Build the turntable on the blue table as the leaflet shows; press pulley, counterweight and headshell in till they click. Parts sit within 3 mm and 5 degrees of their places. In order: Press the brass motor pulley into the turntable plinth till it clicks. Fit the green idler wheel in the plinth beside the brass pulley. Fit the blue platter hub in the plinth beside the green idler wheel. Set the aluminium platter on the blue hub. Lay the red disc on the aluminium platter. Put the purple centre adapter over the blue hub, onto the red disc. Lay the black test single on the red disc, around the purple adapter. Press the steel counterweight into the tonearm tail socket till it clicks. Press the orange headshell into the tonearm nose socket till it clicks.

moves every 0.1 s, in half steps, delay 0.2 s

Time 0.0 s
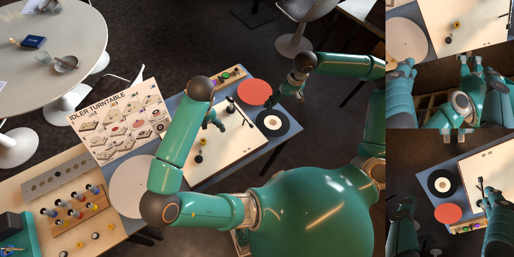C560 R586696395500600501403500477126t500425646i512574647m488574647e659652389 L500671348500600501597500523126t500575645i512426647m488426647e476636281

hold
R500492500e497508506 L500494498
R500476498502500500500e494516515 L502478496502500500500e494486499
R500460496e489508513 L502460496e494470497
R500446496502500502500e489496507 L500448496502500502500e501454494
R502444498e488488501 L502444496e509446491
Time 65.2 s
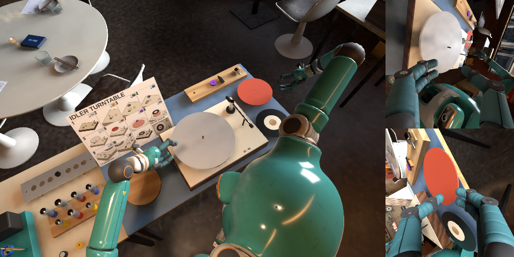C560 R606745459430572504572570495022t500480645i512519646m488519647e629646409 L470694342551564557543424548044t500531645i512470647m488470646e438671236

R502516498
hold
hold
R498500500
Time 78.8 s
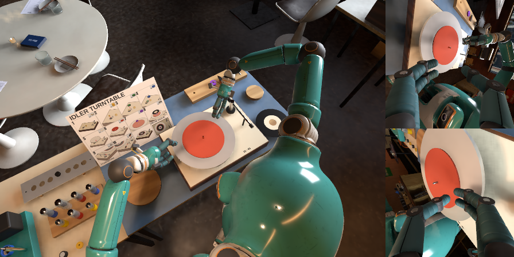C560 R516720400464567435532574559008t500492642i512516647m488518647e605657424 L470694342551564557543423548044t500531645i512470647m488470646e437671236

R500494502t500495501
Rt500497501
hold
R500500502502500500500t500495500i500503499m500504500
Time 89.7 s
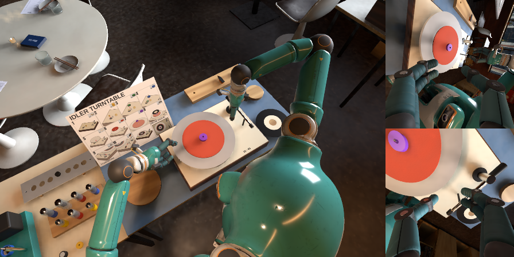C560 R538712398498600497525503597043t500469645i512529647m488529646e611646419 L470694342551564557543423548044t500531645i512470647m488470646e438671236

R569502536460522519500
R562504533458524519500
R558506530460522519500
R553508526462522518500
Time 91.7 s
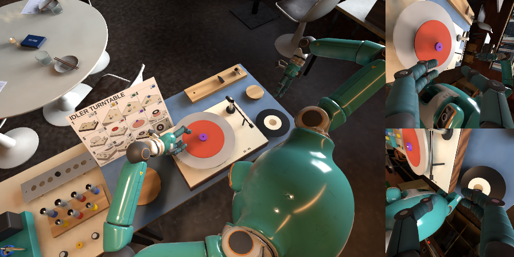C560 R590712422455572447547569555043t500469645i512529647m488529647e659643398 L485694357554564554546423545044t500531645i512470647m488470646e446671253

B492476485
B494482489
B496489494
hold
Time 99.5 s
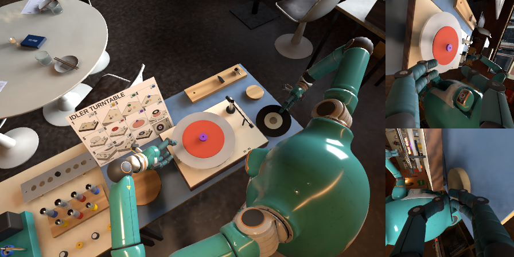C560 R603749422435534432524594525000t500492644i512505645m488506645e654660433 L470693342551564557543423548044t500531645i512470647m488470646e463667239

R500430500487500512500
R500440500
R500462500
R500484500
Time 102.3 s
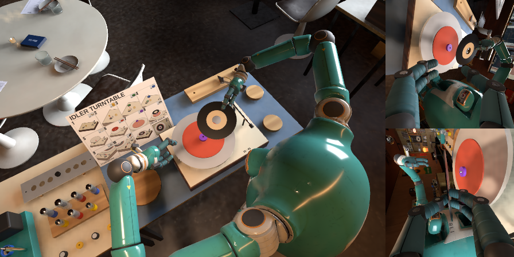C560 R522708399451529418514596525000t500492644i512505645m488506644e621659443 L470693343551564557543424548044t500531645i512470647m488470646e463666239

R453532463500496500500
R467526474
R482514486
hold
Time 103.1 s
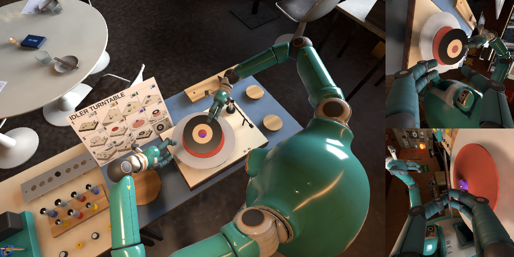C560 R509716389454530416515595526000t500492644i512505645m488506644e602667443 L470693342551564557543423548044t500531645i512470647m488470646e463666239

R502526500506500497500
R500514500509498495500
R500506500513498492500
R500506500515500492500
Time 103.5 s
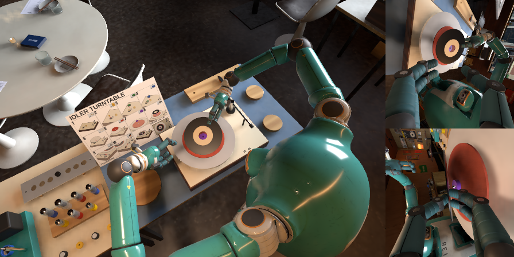C560 R509721389454533417516594529000t500492644i512505645m488506644e602668443 L470693343551564557543423548044t500531645i512470647m488470646e463667239

R502506500513500492500e489468495
R502508502513500492500
R500506502515500492500
R500508500515500492500
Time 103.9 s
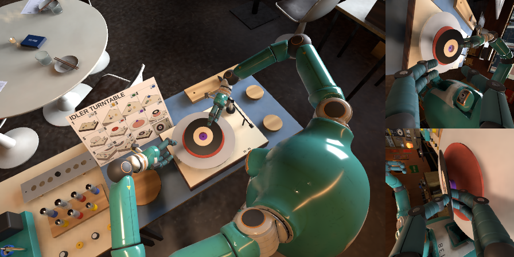C560 R509723389457544421521590538000t500492644i512505645m488506645e600663443 L470693342551564557543423548044t500531645i512470647m488470646e463666239

R500506500513500492500
R500508502513500492500
R500506502515500492500
R500504500515500492500
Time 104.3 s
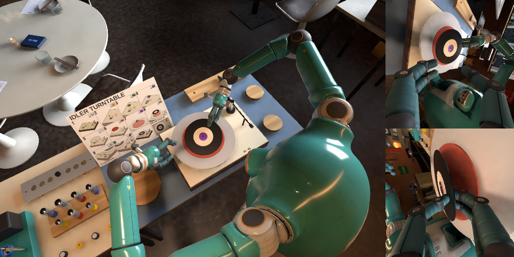C560 R509725389460554426526584547000t500492644i512505645m488507645e597657441 L470694342551564557543423548044t500531645i512470647m488470646e463666239

R500504498513500492500
R500506500513498492500
R500504504511498495500
R503502506508500497500
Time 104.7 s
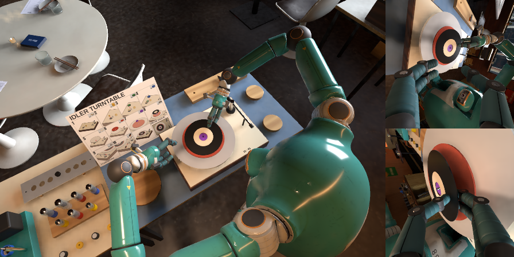C560 R509726389463564432531577556000t500493644i512506646m488507645e594651440 L470693342551564557543423548044t500531645i512470647m488470646e463666239

hold
hold
hold
Rt500509496i500492497m500493497
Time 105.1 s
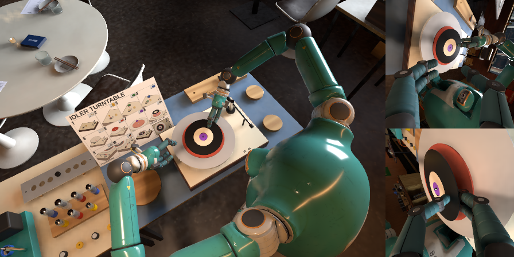C560 R510727389464567435532574559000t500493644i512506646m488508646e593648439 L470693342551564557543423548044t500531645i512470647m488470646e463666239

Rt500501500i500499500m500499500
Rt500498500i500501500m500501500
Rt500497500i500503500m500503500
Rt500497499i500504499m500504499
Rt500495500i500507499m500506500
Rt500494501i500508500m500507501
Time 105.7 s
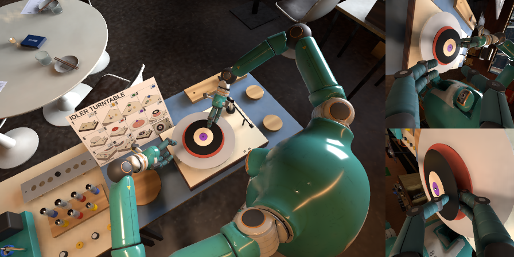C560 R510727390465567435532574559003t500489644i512509647m488509646e593648439 L470693342551564557543423548044t500531645i512470647m488470646e463666239

Rt500496501i500508500m500507501
R502502504t500498501i500507501m500507501
R507504511498500500500i500507501
R510504519m500505501
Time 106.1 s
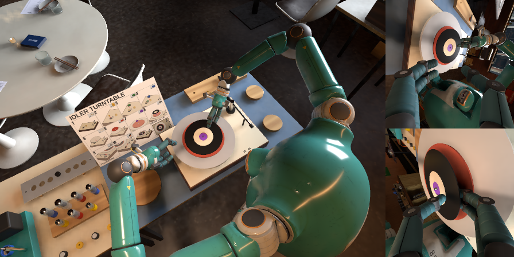C560 R510727390465567435532574559013t500484645i512514645m488514646e593648438 L470693342551564557543423548044t500531645i512470647m488470646e463666239

R510504521
R511502523i500504502
R515500526
R515484524m500502501
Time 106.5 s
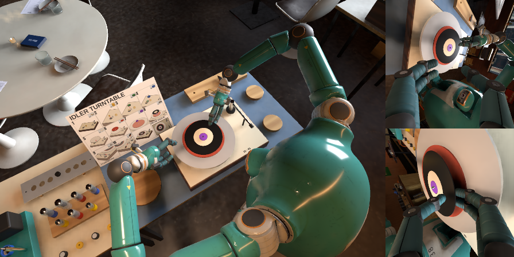C560 R512727394464567435532574559016t500484645i512516646m488516646e595649439 L470693342551564557543423548044t500531645i512470647m488470646e463666239

R510462519m500501501e520474498
R505448511i500498500m500498500
R503454506i500496499m500497499
R500466504
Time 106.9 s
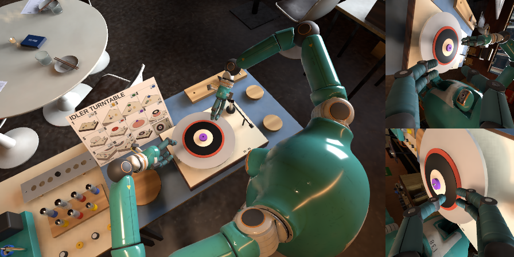C560 R514721399464567435532574559019t500484645i512520648m488519647e600647440 L470694343551564557543423548044t500531645i512470647m488470646e463667239

hold
Rm500499500
hold
R500500500
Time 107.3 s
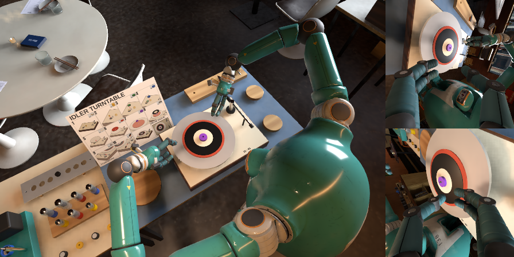C560 R515716399464567435532574559015t500484645i512516647m488516646e602643439 L470693342551564557543423548044t500531645i512470647m488470646e463667239

R503498512506502497500t500491500i500509500m500509500
R506496536513504490500t500482500i500517500m500517500
R511494559520508486500
R515494579530510478500m500511500e496454480
R519490592535512474500e492454479
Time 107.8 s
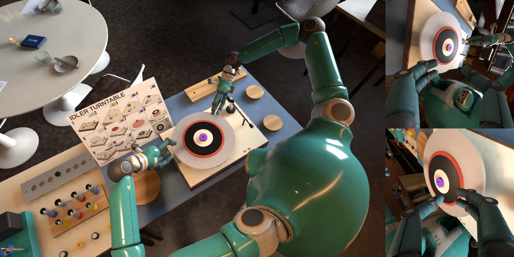C560 R515715403466571438535571562029t500476645i512522647m488522647e602641438 L470693342551564557543423548044t500531645i512470647m488470646e463667239

R517490599537512474500e492470485
R518494601539512473500e487486491
R518490601539512473500e487488491
R519496598537512474500e481496494
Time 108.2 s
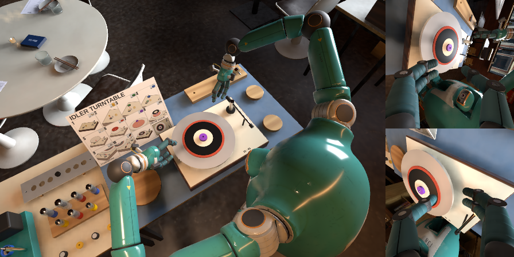C560 R520714422476589460552546572050t500466645i512533647m488533647e602633435 L470694342551564557543423548044t500531645i512470647m488470646e463667239

R521502596533510476500e478506499
R527514596528508479500e484516504
R531522595522506485500e491516505
R535532591515504490500
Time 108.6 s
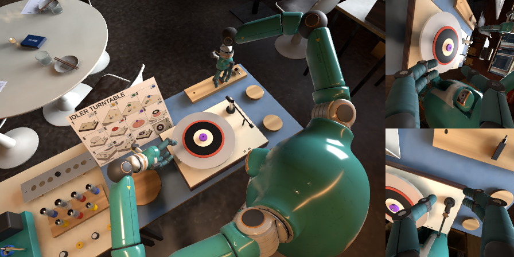C560 R525713445492599488565515575050t500466645i512533647m488533647e598633434 L470693342551564557543423548044t500531645i512470647m488470646e463666239

R536540586507502495500
R540550584504502498500
R542552582
R543552580
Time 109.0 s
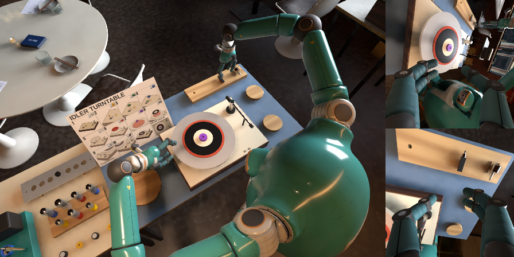C560 R532720466500600499568501573050t500466645i512533647m488533647e597638436 L470693342551564557543423548044t500531645i512470647m488470646e463667239

R541552580
R539552578
R539550576
R536544566
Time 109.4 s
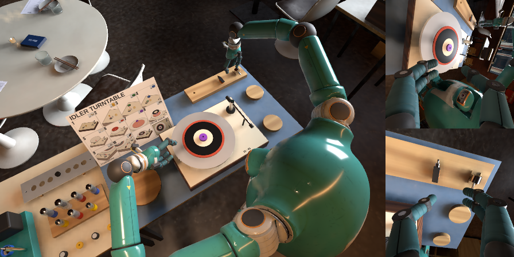C560 R542732484500600500569500573050t500466645i512533647m488533647e597649440 L470693342551564557543424548044t500531645i512470647m488470646e463666239

R526532547
R515518528
R505508511
hold
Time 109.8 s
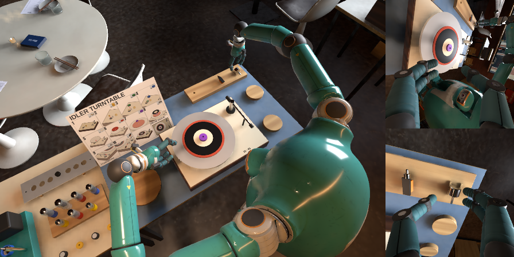C560 R550741498500600499568500573050t500466645i512533647m488533647e593662441 L470693343551564557543424548044t500531645i512470647m488470646e463666239

R498500500
hold
hold
R502516500t500505500i500495500m500495500
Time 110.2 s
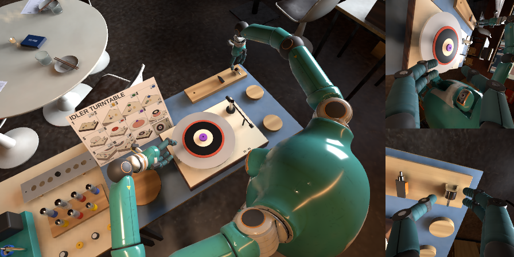C560 R550742499500600500569500573050t500466645i512533647m488533647e593664441 L470693342551564557543423548044t500531645i512470647m488470646e463666239

R504530502
R504536500i500495500m500495500
R502530500t500505500i500495500m500495500
R500522500t500505500i500495500m500495500
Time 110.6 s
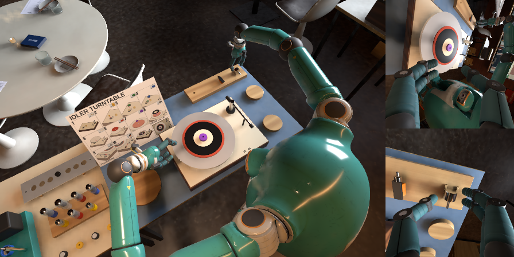C560 R551746499500600500569500573044t500469645i512530647m488530647e592666441 L470693342551564557543423548044t500531645i512470647m488470646e463667239

R500512500t500505500i500495500m500495500
Rt500505500i500495500m500495500
Rt500505500i500495500m500495500
Rt500505500i500495500m500495500
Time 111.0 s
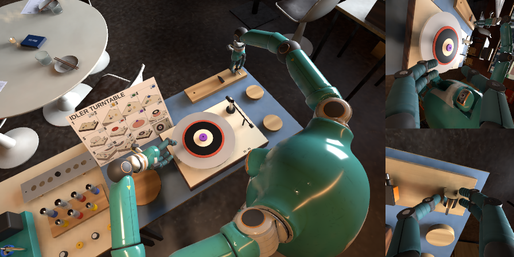C560 R551750499500600500569500573033t500474645i512525647m488525647e592669441 L470693342551564557543423548044t500531645i512470647m488470646e463667239

Rt500505500i500495500m500495500
Rt500499500i500495500m500500499
Rt500499500i500495500m500500499
Ri500495500
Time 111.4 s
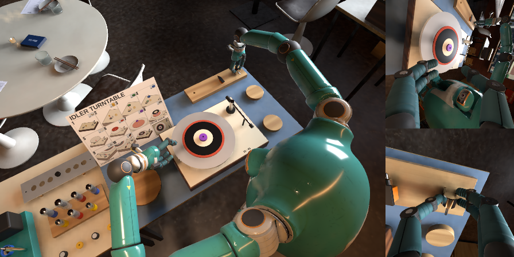C560 R551751499500600500569500573024t500479646i512519647m488521647e592669441 L470693342551564557543423548044t500531645i512470647m488470646e463666239

Ri500495500
Ri500495500m500501500
Ri500495500
Ri500494500
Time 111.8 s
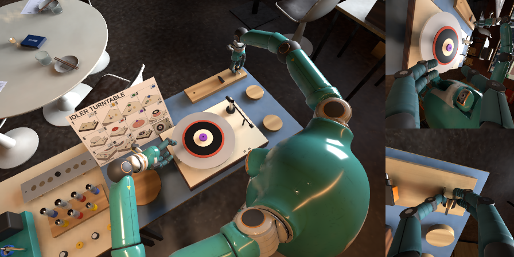C560 R551751499500600500569500573023t500478646i512514647m488521646e592669441 L470693342551564557543423548044t500531645i512470647m488470646e463667239

Ri500494500
Rt500501499i500499499
Rt500511496i500493496m500492498
Rt500503500i500498500m500497500
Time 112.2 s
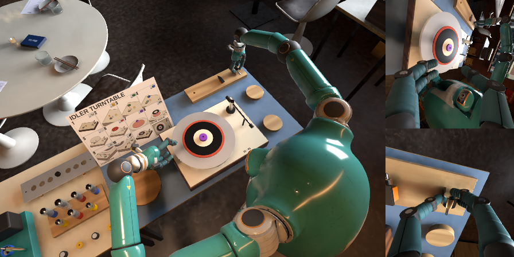C560 R551751499500600500569500573020t500478646i512508647m488522646e592669441 L470693342551564557543423548044t500531645i512470647m488470646e463667239

Rt500500501i500500501m500499500
Rt500509497i500495498m500491497
Rt500519491i500487492m500484494
R500498500t500524488i500483490m500480492
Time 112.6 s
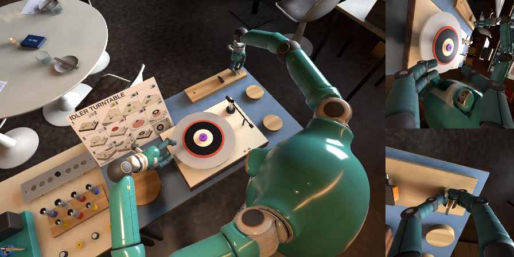C560 R551750499500600500569500573016t500480645i512505646m488522647e592669441 L470693342551564557543423548044t500531645i512470647m488470646e463666239

R500480502i500489494m500480492
R500458500t500517493i500497500m500481494e502466500
R493438493t500513495i500502502m500482494
R488430481t500514494i500501501m500480493
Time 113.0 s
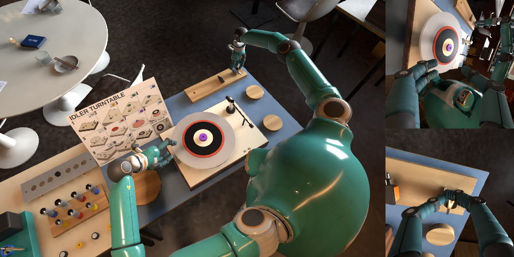C560 R551749500500600500569500573008t500484643i512496641m488522646e592668441 L470694343551564557543423548044t500531645i512470647m488470646e463667239

R475446457t500516493i500497499m500477491
R460464434t500518491i500495498m500475490
R451476423t500519491m500474490
R450482419t500520490i500495498m500473489
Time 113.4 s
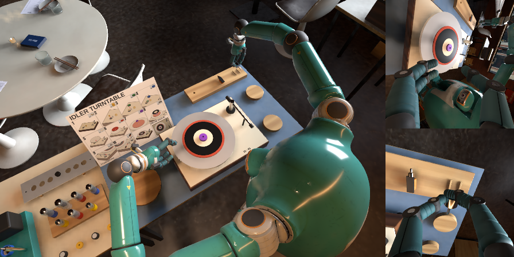C560 R548736495500600500569500573008t500485643i512497643m488523647e595656441 L470693342551564557543423548044t500531645i512470647m488470646e463666239

R450486419
R450486419e480466486
R448486419
R448486419
